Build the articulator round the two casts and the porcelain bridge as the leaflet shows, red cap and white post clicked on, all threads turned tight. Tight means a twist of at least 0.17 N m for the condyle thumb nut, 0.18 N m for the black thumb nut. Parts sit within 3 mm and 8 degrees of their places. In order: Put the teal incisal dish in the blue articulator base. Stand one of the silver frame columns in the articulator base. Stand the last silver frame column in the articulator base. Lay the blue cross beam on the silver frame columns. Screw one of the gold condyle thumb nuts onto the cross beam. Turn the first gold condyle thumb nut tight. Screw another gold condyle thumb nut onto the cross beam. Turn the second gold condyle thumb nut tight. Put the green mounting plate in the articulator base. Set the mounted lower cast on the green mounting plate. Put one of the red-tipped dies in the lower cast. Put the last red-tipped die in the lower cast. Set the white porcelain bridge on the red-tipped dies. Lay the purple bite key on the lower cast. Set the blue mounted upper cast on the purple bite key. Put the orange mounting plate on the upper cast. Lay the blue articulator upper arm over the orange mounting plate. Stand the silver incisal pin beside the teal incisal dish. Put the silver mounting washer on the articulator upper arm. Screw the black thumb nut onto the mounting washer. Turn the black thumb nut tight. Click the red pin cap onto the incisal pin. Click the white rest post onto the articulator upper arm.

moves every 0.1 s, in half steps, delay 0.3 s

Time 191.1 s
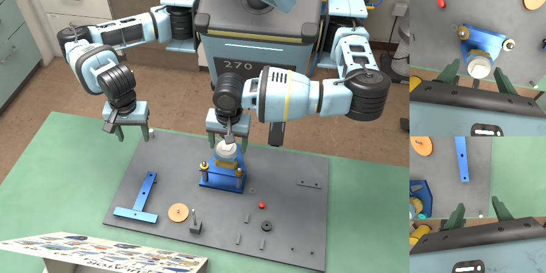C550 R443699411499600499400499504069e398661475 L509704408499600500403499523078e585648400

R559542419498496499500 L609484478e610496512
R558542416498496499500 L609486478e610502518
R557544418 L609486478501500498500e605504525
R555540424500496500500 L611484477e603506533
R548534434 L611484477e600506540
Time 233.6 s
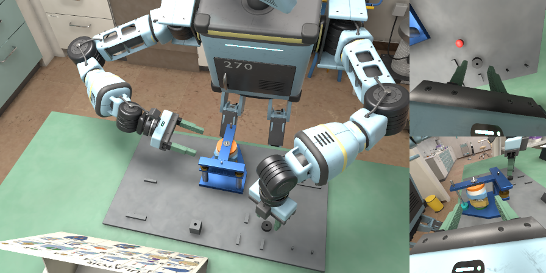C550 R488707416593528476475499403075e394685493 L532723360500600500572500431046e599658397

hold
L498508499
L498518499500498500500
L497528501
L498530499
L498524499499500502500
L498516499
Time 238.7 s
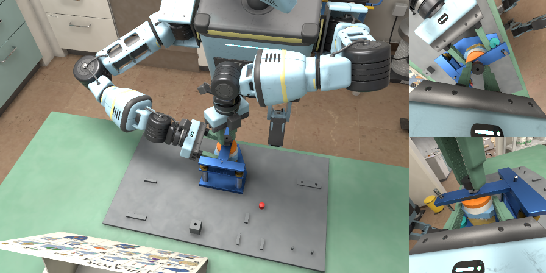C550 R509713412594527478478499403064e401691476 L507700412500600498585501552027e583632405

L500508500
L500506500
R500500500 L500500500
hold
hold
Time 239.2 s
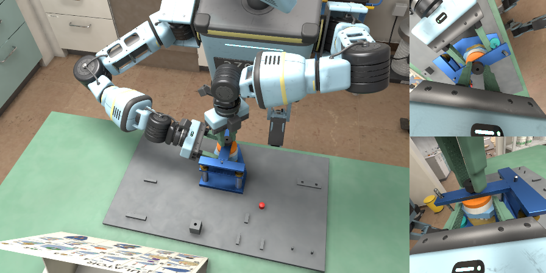C550 R509713412594527478478499403064e401691476 L507702412500600498585501552027e583633405

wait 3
L500500500498546499500
L500502500498592499500
L500502500499608497500
L500502500499610497500
L500502500499610497500
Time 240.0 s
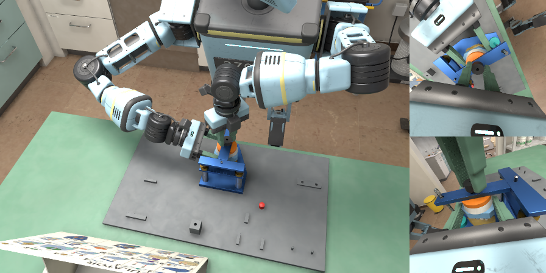C550 R509713412594527478478499403064e401691476 L507702412500600498591501541027e583634405

L500502500501610498500
L500502500501610498500e500520494
L500502500499610497500
L500502500499612497500
L500502500499610497500
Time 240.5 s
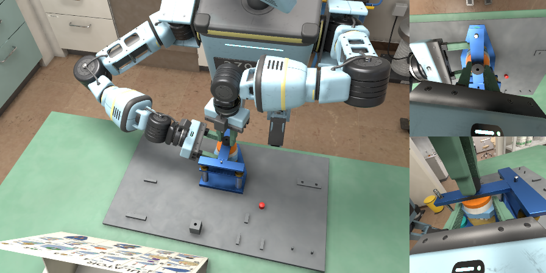C550 R509713412594527478478499403064e401691476 L507702412499600498583499444027e584641402

L498502499499610497500
L499502502499612497500
L499502502499612497500e494512498
L499502502499612497500
L499502502499610497500
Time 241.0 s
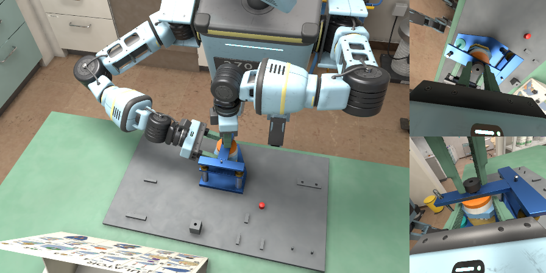C550 R509713412594527478478499403064e401691476 L507702412499600498495498400027e584646400

L499504502501612498500
L499504502501612496500
L499502502499610497500
L499502502499610497500e496510499
L499502502501612498500
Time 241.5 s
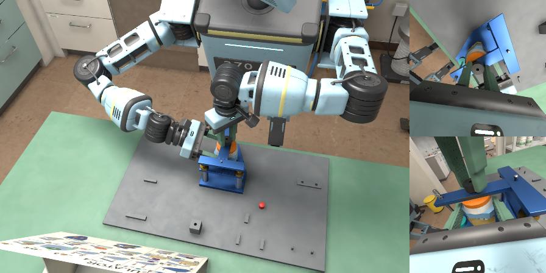C550 R509713412594527478478499403064e401691476 L507702412499600498411499454027e583650399

L499502502501612498500
L501502503499612497500
L501502503499612497500
L501502503499606496500e498506499
L502502501501584496500
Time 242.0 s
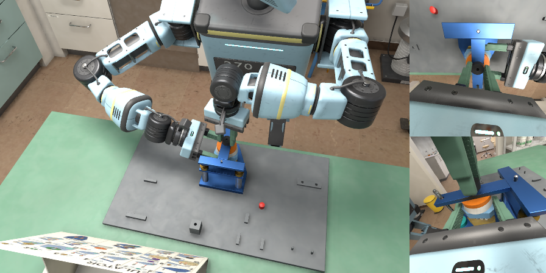C550 R509713412594527478478499403064e401691476 L507702412500600498415501553027e583654399

L502502501501554498512
L502502501501526498500
hold
hold
L498500499500492500500
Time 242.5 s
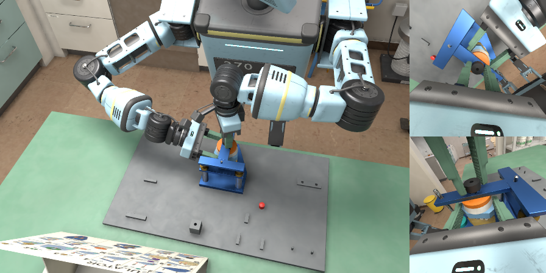C550 R509713412594527478478499403064e401691476 L507702412500600498481502598036e583656399

L498500499499452502500
L500498500499406502500
L500498500499384502500e501482503
L500500500501380503500
L500500500501382503500
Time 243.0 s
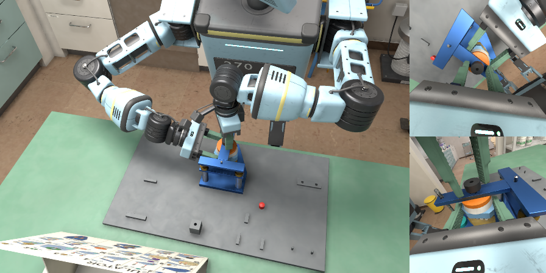C550 R509713412594527478478500403064e401691476 L507702412500600498470502595039e583656399

L500500500501382503500
L500500500499380502500
L500500500499380502500e503480503
L500500500501380503500
L500500500501380503500
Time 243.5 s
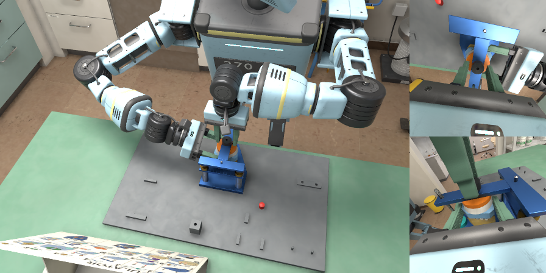C550 R509713412594527478478499403064e401691476 L507702412500600498402500518039e583653399

L500500500499380502500
L500498500499382502500e501478504
L500500500499380502500
L500500500499380504500
L500500500501380504500
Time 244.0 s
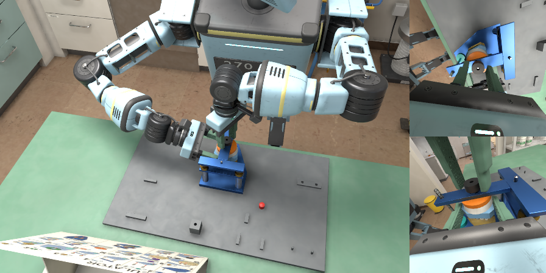C550 R509713412594527478478499403064e401691476 L507702412500600498441499419039e583648400

L500500500501380503500
L500500500501380503500e499472508
L500500500499380502500
L500498500499380502500
L500500500501380503500
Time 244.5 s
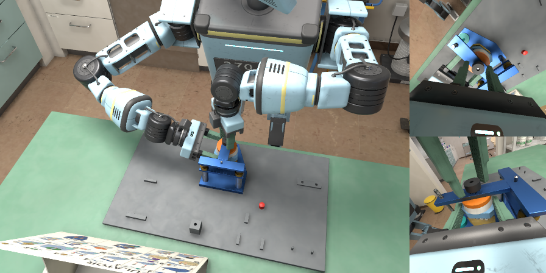C550 R509713412594527478478500403064e401691476 L507702412500600498546499411039e584644401

L500500500501380503500
L500500500499380502500
L500500500499382502500e494472513
L500498500501386503500
L500500500501412503500
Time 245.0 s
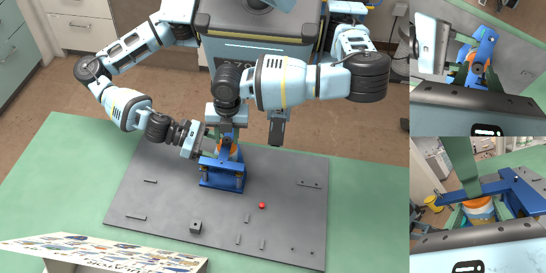C550 R509713412594527478478499403064e401691476 L507702412499600498600501503039e583637403

L500500500500444500461
L500500500500474500500
hold
hold
L502500501500500500500
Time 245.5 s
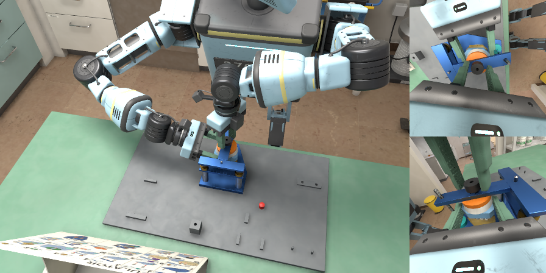C550 R509713412594527478478500403064e401691476 L507702412500600498562502578036e582631406

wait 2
L500502500501550498500
L500502500501598498500e501522490
L500502500501618498500
L500502500499620497500
L500502500499620497500
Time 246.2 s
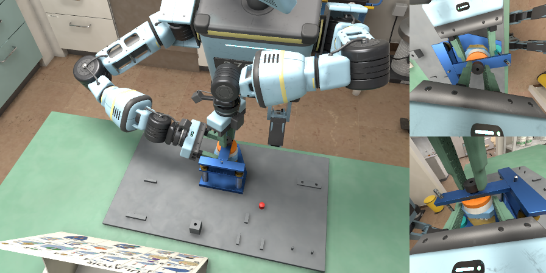C550 R509713412594528478478499403064e401691476 L507702412500600498569502572026e582632405

L500502500501620498500
L500502500501620498500e501520492
L500502500499620497500
L500502500499620497500
L500502500501622498500
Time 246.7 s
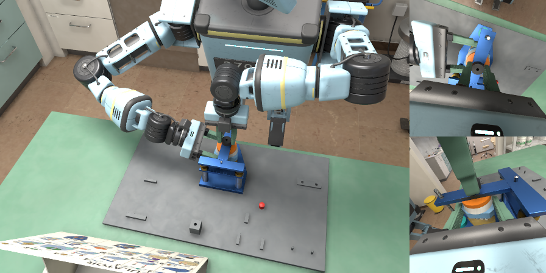C550 R509713412594527478478499403064e401691476 L507702412500600498596500470026e583639402

L500502500501620498500
L497502501499618497500
L499502502499620497500
L499502502499620497500e497516497
L499502502499620497500
